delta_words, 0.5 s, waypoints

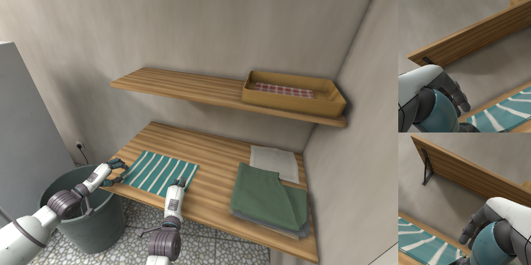R -76 682 532, 9 60 79, 16 -79 59, 26, tips 21 35 153, 30 81 155, 6 81 154. L -352 680 630, 44 59 67, -24 80 -55, 27, tips 21 -34 153, 30 -82 155, 6 -82 154. Base. Camera 1504, 1 57 82, 100 -2 0

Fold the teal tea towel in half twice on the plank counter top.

R left 9 up 8 near 27 tipnear 3 tipleft 1 open 8t500496500i500504500m500504500 L left 9 up 7 near 28 tipnear 4 tipleft 1 open 8t500504500i500496500m500496500 B500500500
